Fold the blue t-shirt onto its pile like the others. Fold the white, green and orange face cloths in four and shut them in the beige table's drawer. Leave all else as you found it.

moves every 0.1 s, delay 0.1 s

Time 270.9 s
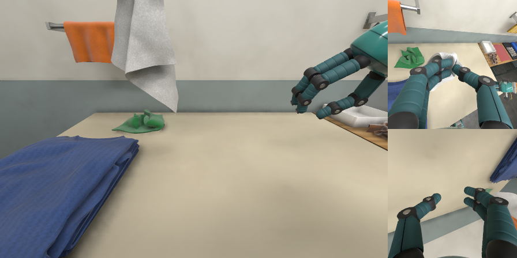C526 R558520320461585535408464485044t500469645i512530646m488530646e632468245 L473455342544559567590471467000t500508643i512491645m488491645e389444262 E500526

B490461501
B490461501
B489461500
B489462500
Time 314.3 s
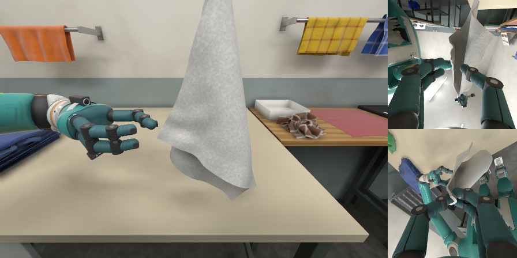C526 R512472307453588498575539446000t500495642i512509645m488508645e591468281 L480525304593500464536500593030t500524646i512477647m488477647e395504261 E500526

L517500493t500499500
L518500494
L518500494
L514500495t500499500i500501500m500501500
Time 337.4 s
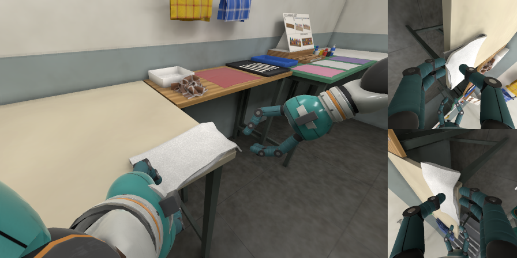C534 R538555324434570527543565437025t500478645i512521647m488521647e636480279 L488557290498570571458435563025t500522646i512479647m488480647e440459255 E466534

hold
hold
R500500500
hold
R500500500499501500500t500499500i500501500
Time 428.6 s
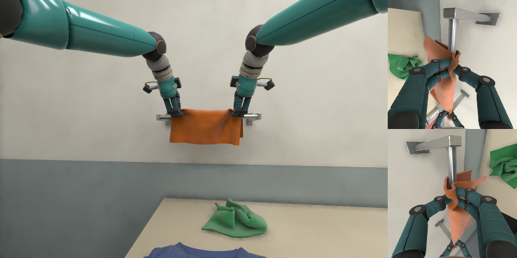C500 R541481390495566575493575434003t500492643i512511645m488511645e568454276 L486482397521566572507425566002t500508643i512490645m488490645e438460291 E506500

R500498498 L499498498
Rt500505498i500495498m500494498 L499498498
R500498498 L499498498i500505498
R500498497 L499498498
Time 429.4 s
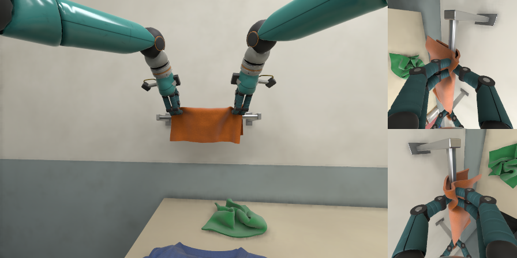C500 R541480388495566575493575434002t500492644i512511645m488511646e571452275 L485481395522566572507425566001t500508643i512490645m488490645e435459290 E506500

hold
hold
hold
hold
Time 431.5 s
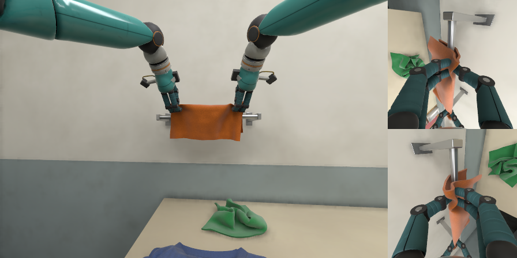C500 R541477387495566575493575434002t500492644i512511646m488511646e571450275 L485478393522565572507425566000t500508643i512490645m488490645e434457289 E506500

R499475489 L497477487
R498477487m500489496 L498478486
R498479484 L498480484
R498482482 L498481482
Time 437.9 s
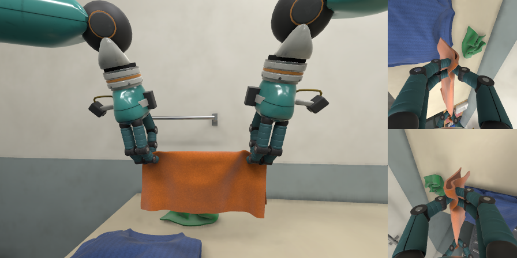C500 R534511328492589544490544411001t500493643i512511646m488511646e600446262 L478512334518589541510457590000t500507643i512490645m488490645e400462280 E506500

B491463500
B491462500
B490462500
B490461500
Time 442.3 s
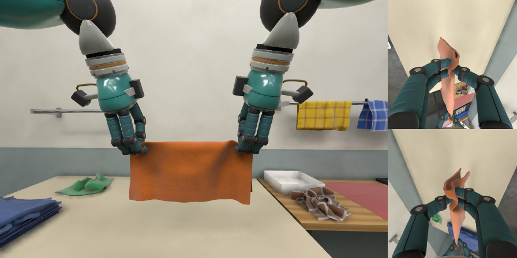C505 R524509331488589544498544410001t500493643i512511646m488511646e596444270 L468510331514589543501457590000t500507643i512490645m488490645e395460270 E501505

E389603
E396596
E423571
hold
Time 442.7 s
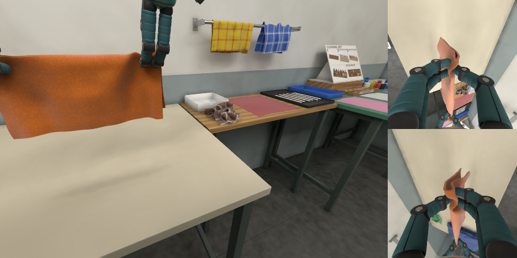C529 R476499332470589534538544418001t500493643i512511646m488511646e567434309 L425500307493589544462457582000t500507643i512490645m488490645e386450220 E474529

hold
hold
hold
hold
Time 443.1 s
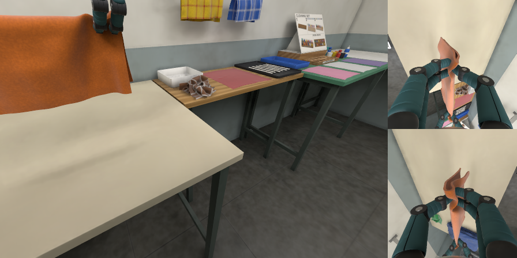C534 R465497329467589531546544423001t500493643i512511646m488511646e558432316 L417498300489589544453457577000t500507643i512490645m488490645e388448209 E469534

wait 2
R504501503 L504501503
R508503508 L508503507
R513505513 L512504512
R516505516 L516505515
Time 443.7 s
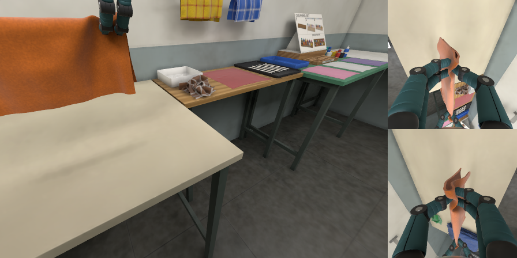C534 R468497332467589531546544423001t500493643i512511646m488511646e560433316 L419499302489589544453457577000t500507643i512490645m488490645e389448211 E469534

R517505516501500500500 L517506516
R517506516 L517507516501500501500
R517506517 L517506516
R517506517500500501500 L517506516
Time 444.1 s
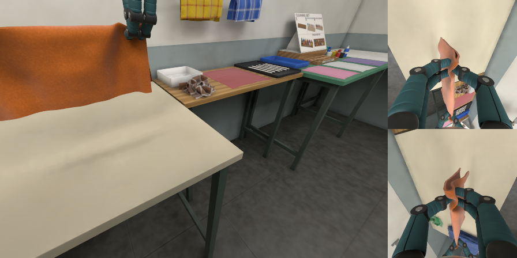C534 R475500338467589531546544423001t500493643i512511646m488511646e567435317 L427502309488589544454456577000t500507643i512490645m488490645e393450220 E469534

R517507516 L517506516
R517506516501500500500e515502499 L517506515
R518506516e514501498 L516506515501500500500
R517506516e515503498 L516507515
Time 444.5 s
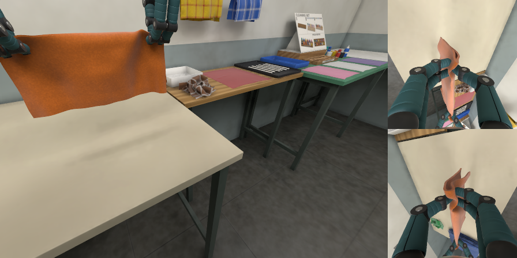C534 R483503346466589532546545423001t500493643i512511646m488511646e574437317 L435504316488589544454456577000t500507643i512490645m488490645e398451228 E469534

R517506517e515504498 L517506515
R517508516500500500500e514505499 L517507516
R518507516501500501500e515504498 L517507516501499501500
R518507516 L517507515
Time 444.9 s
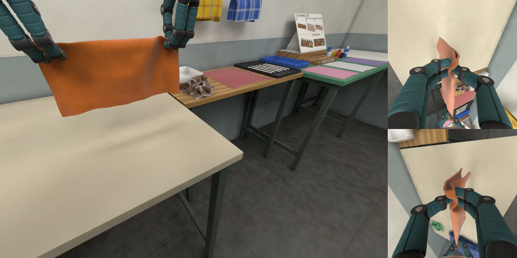C534 R490506353466589532546545424001t500493643i512511646m488511646e580439316 L442508323488589545454455577000t500507643i512490645m488490645e404453236 E469534

R517506516 L517506515
R517508515 L517508515501500500500
R517508515501500500500 L517508515
R517508516 L517508514501500500500
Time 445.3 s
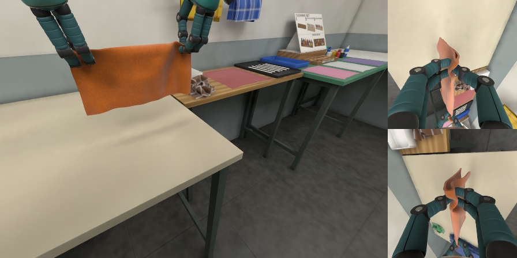C534 R498509359465588533546546424001t500493643i512511646m488511646e586441316 L450511330487588546454454576000t500507643i512490645m488490645e412456243 E469534

R517510515 L516510514
R516511513501500501500 L515511513501500501500
R515514511502500501500 L514515510502500501500
R513518508502500501500 L513518508503500501500
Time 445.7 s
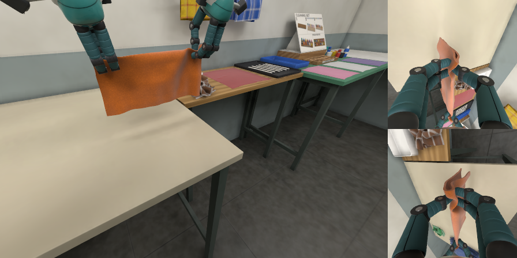C534 R505514366465587534545548425001t500493643i512510646m488511646e590444315 L457515336487587547454453575000t500507643i512490645m488490645e420459249 E469534

R512520505503500502500 L511521505503500502500
R512521502504500502500 L511521502504500502500
R511522499504500502500 L511521498504500502500e504508502
R510522496504500503500 L509522495504500503500
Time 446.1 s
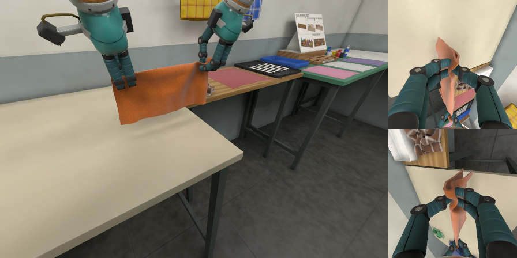C534 R510523368462585538544552427001t500493643i512510646m488511646e594447314 L462525338484585551455448573000t500507643i512490645m488490645e424464251 E469534

R509522493505500503500e509506497 L507522493505500503500
R508522490505500503500 L507522490506500503500
R508520487506500504500 L507519488506500504500
R509518485506500504500 L508519485506500504500t500489495
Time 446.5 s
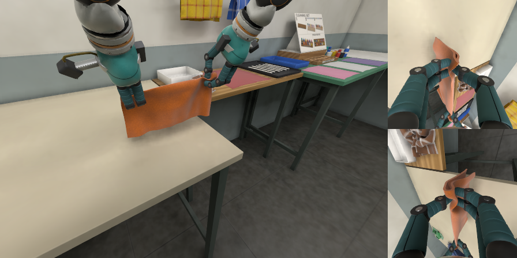C534 R514532364459580544542560431001t500493644i512510646m488511646e598451313 L466534334481579558458440568000t500507643i512490645m488490645e425468251 E469534

R510517484506500504500 L509517484506500504500i500510496
R510517484506500504500 L509517484506500504500
R510516485505500503500 L509516484505500503500
R510516485504500502500 L509516484504500502500
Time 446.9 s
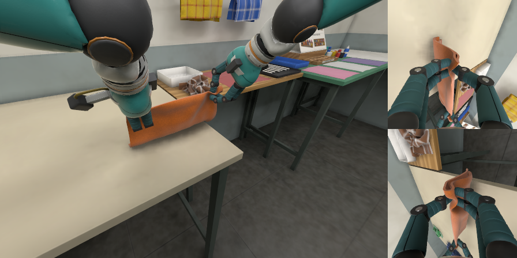C534 R518540357454573551538568437001t500492644i512510646m488511646e605457310 L470541328476573565462432563000t500507643i512490645m488490645e425474251 E469534

R510516484504500502500 L510516484504500502500
R511516484504500503500 L510516483504500503500
R511515484504500503500 L509515483504499503500
R511515483504500502500 L510515483503499502500
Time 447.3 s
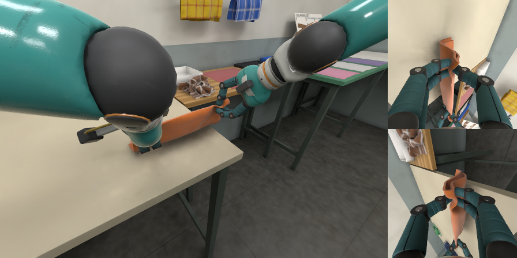C534 R522547350452568555535573441001t500492644i512510646m488511646e610464307 L474548321474567569465427558000t500507643i512490645m488490645e427480250 E469534

R510514483503500502500 L509515483502500502500
R510514484502500502500 L510515484502500502500
R511515484502500501500 L510515483502500501500
R510515483502500501500 L509514483502500501500
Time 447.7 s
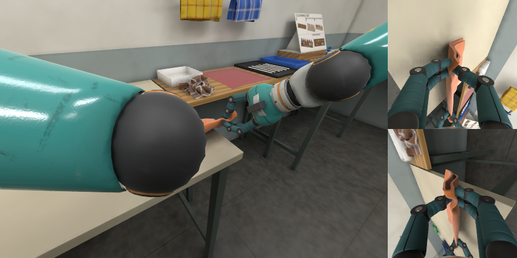C534 R527553343450564558533576445001t500492644i512510646m488511646e614469304 L479555313472564571466424555000t500507644i512491645m488490645e430486250 E469534

R509512486 L508512486502500501500
R507509489501500500500 L506509489501500501500
R505507492501500500500 L504507492501500501500
R504505494501500501500 L503505494i500510496
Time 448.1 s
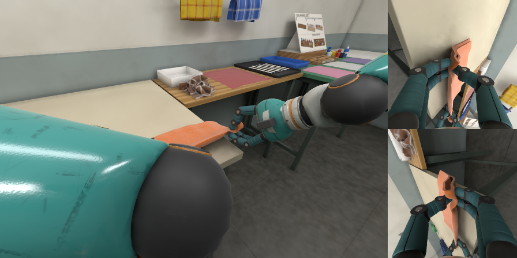C534 R530558337449562559533578446001t500492644i512510646m488511646e617473301 L482559308471562573467422553000t500507644i512491645m488490645e433491250 E469534

hold
L500500499
hold
hold
R503502499 L503501499
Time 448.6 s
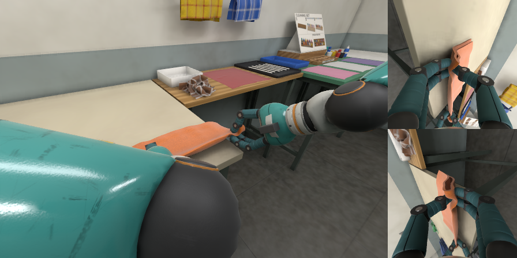C534 R531558336449562560532578447001t500492644i512510646m488511646e618474301 L483560306471562573468422553000t500507644i512491645m488490645e434492249 E469534

R506503499 L505503498
R507503499 L506503498
R506502499 L506502499
R506503498 L505503498
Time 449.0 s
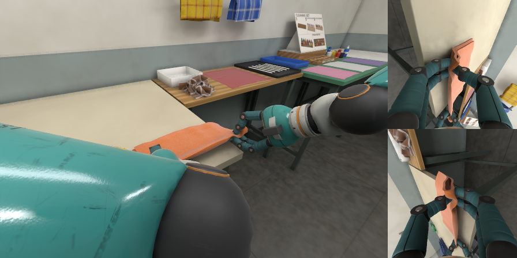C534 R533560336449562560532578447001t500492644i512510646m488511646e618474300 L485561306471562573468422553000t500507644i512491645m488490645e435493250 E469534

R506502498 L505503498
R504501499
L502502499
Lt500488494
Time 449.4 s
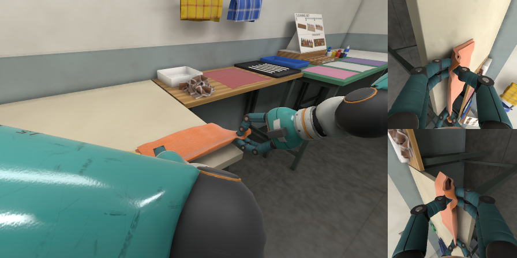C534 R535560335449562560532578447001t500492644i512510646m488511646e620474299 L486562306471561573468422553000t500508644i512492645m488491645e437494250 E469534

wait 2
R500499501t500508496i500493497m500491496 L500501499t500492497i500506498m500507498
Rt500499500i500499500m500498499 Lt500501500i500499500m500501500
R500498501499500499500t500494502i500503501m500503501 L500500500t500507501i500495501m500496501
R500498501t500491502i500506501m500505501 L500499500499500499500t500508501i500493501m500495501
R500498501t500490501i500508500m500507500 L499499500t500510501i500490501m500492501
R499498500t500494500i500505500m500504500 L500499500i500490501m500495500
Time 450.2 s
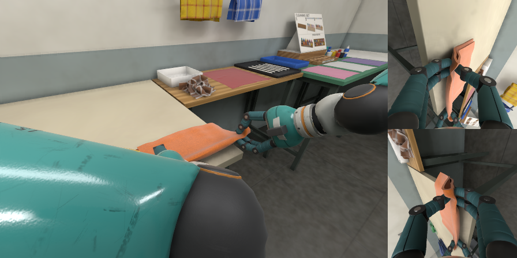C534 R535560335449563559533578446009t500487645i512512646m488513647e619473299 L486561305471562573467422554007t500513645i512490646m488488646e437494250 E469534

R499498499499500500500t500495500i500505500m500505500 Lt500506500i500486501m500493500
R500499499t500497500i500504500m500504500 L501500499499500500500t500503500i500486501m500494500
R503499495499500499500t500497500m500504500 L504500494498500499500t500502500i500485501m500493500
R506498490499500499500t500497500i500503500m500503500 L507500489t500502500i500484502m500493500
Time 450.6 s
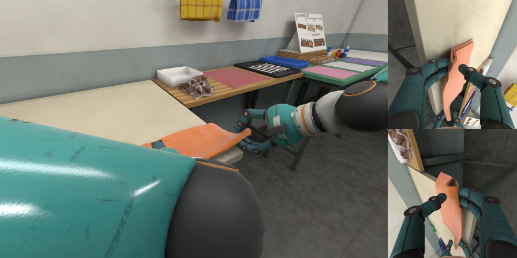C534 R535559335449563559533577445022t500480646i512519646m488519647e620472299 L486560306471563572467423554021t500521645i512484645m488482646e436493250 E469534

R508498488498500499500t500498500 L508500487499500499500i500485502
R508498487 L508499487499500499500i500488502m500499500
R508498488499500499500 L508499487498500499500i500490502m500502500
R508497488498500499500 L508498486498500499500i500493502
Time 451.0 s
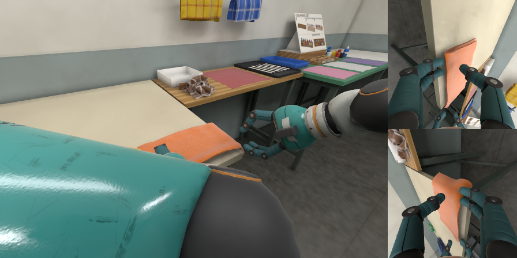C534 R538558330450565557534575444027t500477646i512522646m488522647e622470297 L489560301472565571466424556030t500523645i512475646m488476646e437494250 E469534

R509496489498500499500 L506496486498500499500i500501501
R510495489498500499500 L505495486498500499500i500508499
R510494490498500499500 L504494487498500499500i500509499
R510494491498500498500 L504494488498500499500i500507499
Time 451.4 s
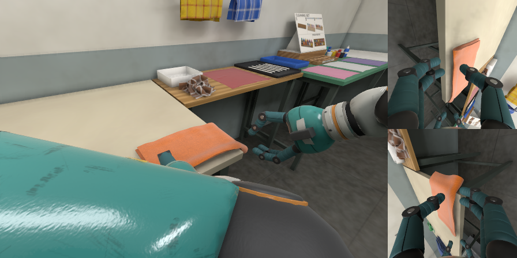C534 R542557325451567556535573442028t500477646i512522646m488522647e624466295 L492558294473568569465427558031t500523645i512471647m488478646e437495250 E469534

R506497494 L502496493499500499500
hold
hold
hold
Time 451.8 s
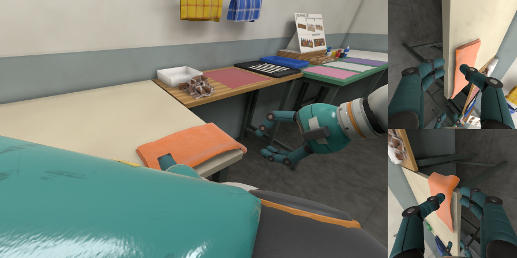C534 R544555322453569554536572440028t500477646i512522646m488522647e625462293 L493557291474569568464428559028t500523645i512478647m488478646e437494250 E469534

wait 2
R501500501497501501500 L500500501
R503500502494502503500t500499500i500501500m500501500 L499499502499500500500
R505500504492504504500 L498497503498500499500
R506501504490506505500 L497496504498500498500
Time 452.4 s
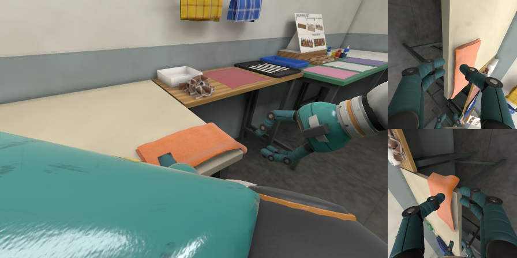C534 R545555323452570552534570437028t500477646i512522646m488522647e626461293 L493556291474569567464429560028t500523645i512478647m488478646e437494250 E469534

R505500504488506505500i500501500m500501500 L496497505498500499500
R505500504488506505500t500499500i500501500 L496497506498500499500
R505501505489506505500 L496496506498500498500
R506501505489506505500t500499500i500501500m500501500 L496496506498500499500
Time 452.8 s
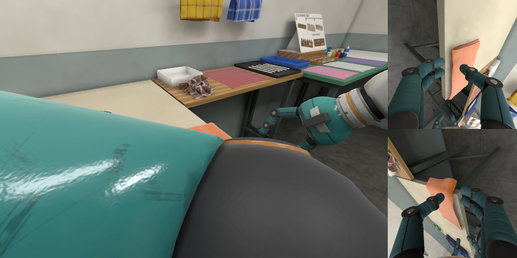C534 R547555324451575544522560423030t500476646i512523647m488523647e626457292 L492555294476572565462431562028t500523645i512478647m488478646e434492250 E469534

R506501504488505505500 L496496506498500499500
R505502504488505505500t500499500i500501500m500501500 L496496506498500499500
R505502505488506505500 L496496506498500499500
R505501505488506505500t500499500i500501500m500501500 L496496506498500498500
